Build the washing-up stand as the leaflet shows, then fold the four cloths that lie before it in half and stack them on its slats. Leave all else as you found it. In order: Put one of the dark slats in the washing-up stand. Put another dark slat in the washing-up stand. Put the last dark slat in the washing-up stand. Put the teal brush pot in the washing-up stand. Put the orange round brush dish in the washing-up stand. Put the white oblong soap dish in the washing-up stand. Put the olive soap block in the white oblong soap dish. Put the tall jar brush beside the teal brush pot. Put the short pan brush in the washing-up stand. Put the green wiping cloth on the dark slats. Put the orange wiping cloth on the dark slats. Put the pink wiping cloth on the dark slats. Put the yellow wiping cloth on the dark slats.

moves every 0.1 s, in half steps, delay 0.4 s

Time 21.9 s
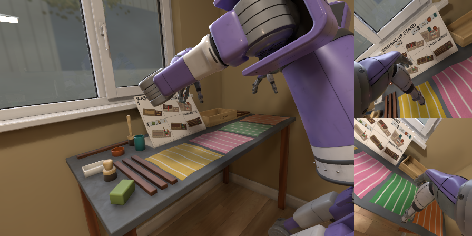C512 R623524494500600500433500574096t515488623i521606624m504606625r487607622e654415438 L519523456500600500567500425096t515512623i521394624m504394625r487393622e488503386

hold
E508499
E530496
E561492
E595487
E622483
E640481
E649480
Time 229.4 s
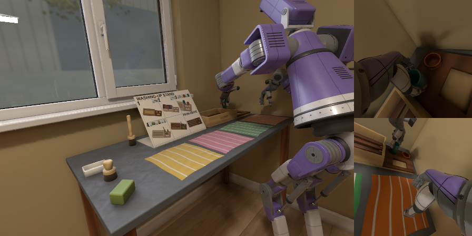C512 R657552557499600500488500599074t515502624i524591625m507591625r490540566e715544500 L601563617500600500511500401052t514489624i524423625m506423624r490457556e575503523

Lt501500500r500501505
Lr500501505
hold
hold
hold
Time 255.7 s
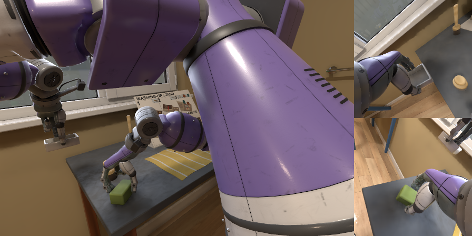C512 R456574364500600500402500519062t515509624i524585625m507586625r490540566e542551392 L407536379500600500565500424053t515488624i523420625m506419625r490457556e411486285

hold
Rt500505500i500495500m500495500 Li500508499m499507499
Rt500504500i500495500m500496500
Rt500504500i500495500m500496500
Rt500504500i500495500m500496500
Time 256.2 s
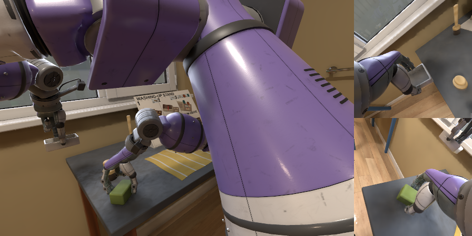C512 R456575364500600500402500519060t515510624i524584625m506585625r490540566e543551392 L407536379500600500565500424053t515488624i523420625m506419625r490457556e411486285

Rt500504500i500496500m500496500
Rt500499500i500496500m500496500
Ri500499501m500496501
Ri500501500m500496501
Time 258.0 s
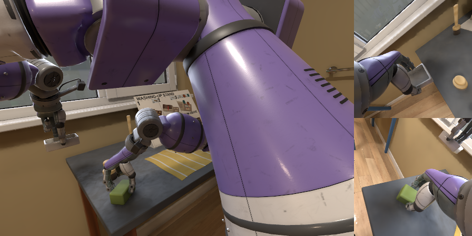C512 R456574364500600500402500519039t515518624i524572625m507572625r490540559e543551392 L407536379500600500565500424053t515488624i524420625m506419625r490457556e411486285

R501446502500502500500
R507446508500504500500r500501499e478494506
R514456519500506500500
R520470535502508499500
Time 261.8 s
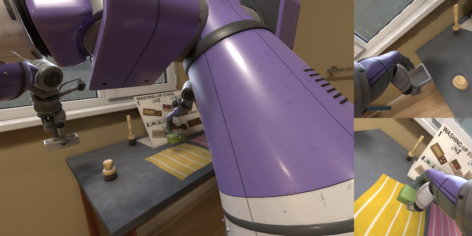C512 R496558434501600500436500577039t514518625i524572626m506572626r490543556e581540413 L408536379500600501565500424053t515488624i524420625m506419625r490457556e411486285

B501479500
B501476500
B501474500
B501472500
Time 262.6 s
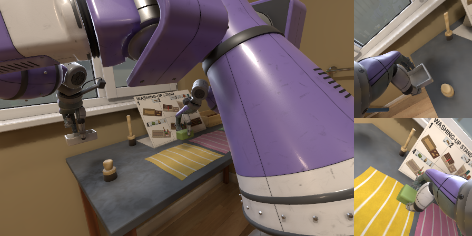C512 R507558445501600500436500577039t515518624i523572625m506572626r490543556e592540423 L419536390500600500565500424053t515488624i524420625m506419625r490457556e423486296

B502463500
B502463500
B502461500
B502461500
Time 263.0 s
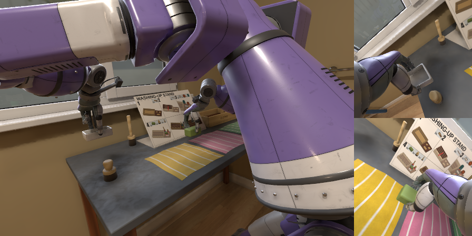C512 R518558454501600500436500577039t515518624i523572625m506572626r490543556e603540433 L429536399500600501565500424053t515488624i524420625m506419625r490457556e433486305

B502461500
B502460500
B502461500
B502461500
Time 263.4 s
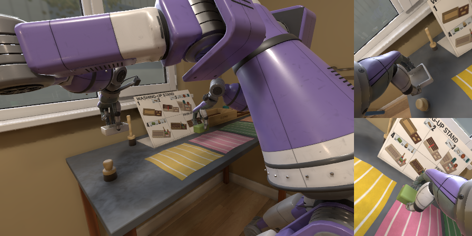C512 R530558466501600500436500577039t515518624i523572625m506572626r490543556e615540444 L441536411500600500565500424053t515488624i524420625m506419625r490457556e445486317

B502463500
B501464500
B501465500
B502466500
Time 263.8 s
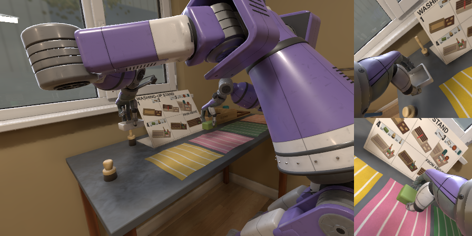C512 R542558477501600500436500577039t515518624i523572625m506572626r490543556e627540456 L454536422500600500565500424053t515488624i524420625m506419625r490457556e457486328

B502467500
Lt500485498i499508499m501507499 B502469500
B501472500
B501475500
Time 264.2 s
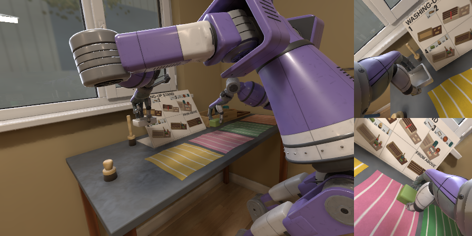C512 R554558488500600500436500577039t515518624i523572625m506572626r490543556e639540467 L465536433500600500565500424053t515488624i524420625m506419625r490457556e469486339

B501478499
B501479499
B501482500
B501485501
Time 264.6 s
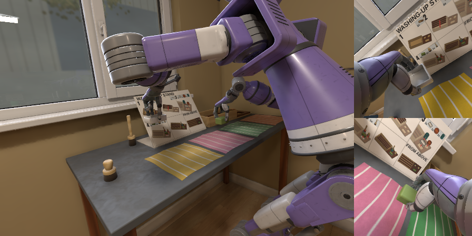C512 R564558497500600500436500577039t515518624i523572625m506572626r490543556e649540476 L475536443500600500565500424053t515488624i524420625m507419625r490457556e479486348

B501488500
B500492500
B500495500
hold
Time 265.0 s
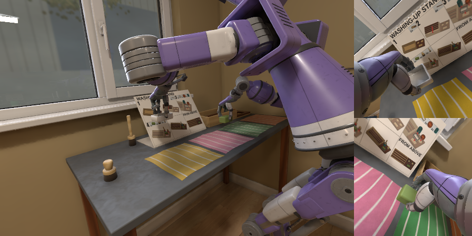C512 R571558504500600500436500577039t515518624i523572625m506572626r490543556e656540482 L482536449500600500565500424053t515488624i524420625m507419625r490457556e486486355

B501497496
Lt502485498 B503493490
B505487482
R503500503499500501500 B507482475
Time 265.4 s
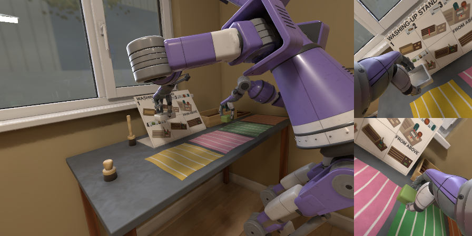C512 R574558506500600500436500577039t515518624i523572625m506572626r490543556e658540485 L485536451500600500565500424053t514488624i524420625m507419625r490457556e489486357

B509478468
B510474462
B511469456
B512466452
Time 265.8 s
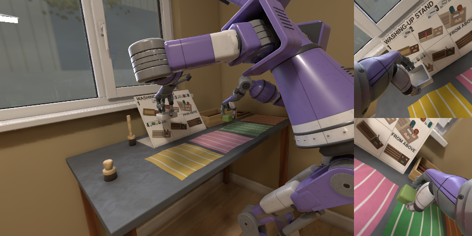C512 R578558510501600501438500579039t515518624i523572625m506572626r490543556e662540486 L488536457500600501562501422053t515488624i524420625m507419625r490457556e489486363

B513464448
B513464447
R498500499 B513463446
B513463448
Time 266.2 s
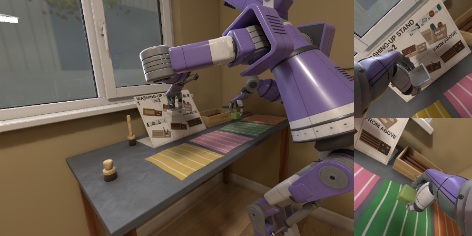C512 R596558523500600500447500585039t515518624i523572625m506572626r490543556e677540490 L500536481500600501553500415053t515488624i524420625m507419625r490457556e491486387

B513464450
B512466451
B511470456
B510472460
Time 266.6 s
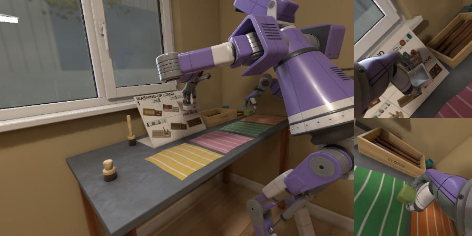C512 R624558538500600500461500592039t515518624i523572625m506572626r490543556e700540492 L523536512500600500539500408053t515488624i524420625m507419625r490457556e499486421

B508477467
B507481472
Rt503514498 B506487480
B504492488
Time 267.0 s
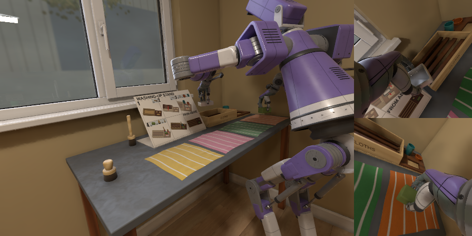C512 R653559547500600500475500597039t515518624i523572625m506572626r490543556e720540491 L549536537500600500525500403053t515488624i524420625m507419625r490457556e511486450

hold
hold
hold
Rt500515498 E494494
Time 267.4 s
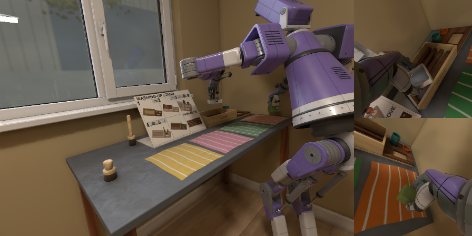C512 R669559551500600500484500599039t515518624i523572625m506572626r490543556e731540489 L565536549500600500517500401053t515488624i524420625m507419625r490457556e520486466

E483483
E475474
E478477
hold
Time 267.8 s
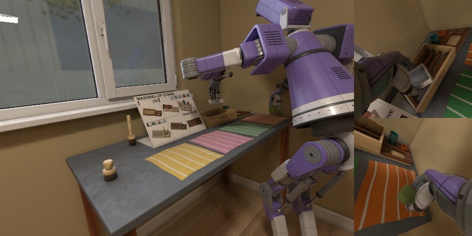C512 R670558551500600500484500599039t516518624i523572625m506572626r490543556e732540489 L566536550500600501516501401053t515488624i524420625m507419625r490457556e521486467

hold
hold
hold
hold
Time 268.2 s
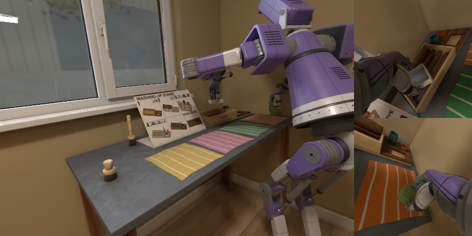C512 R670559551500600500484500599039t515518625i523572625m506572626r490543556e732540489 L566536550500600500516500401053t515488624i524420625m507419625r490457556e521486467

hold
L503500505
L508500510500498500500
L519502518500496500500
L527504526500494500500
L535506534500492500500
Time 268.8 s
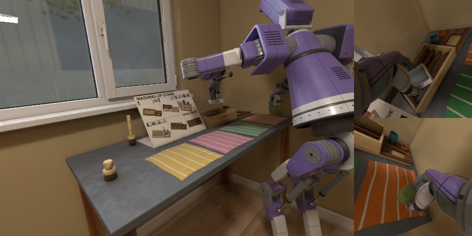C512 R670559551500600500484500599039t515518625i523572625m506572626r490543556e732540489 L566536550500600500516500401053t515488624i524420625m507419625r490457556e521486467

L542508542500490500500
L545508547500488500500
L545508547500488502500
Rt500515497 L547508549500490502500
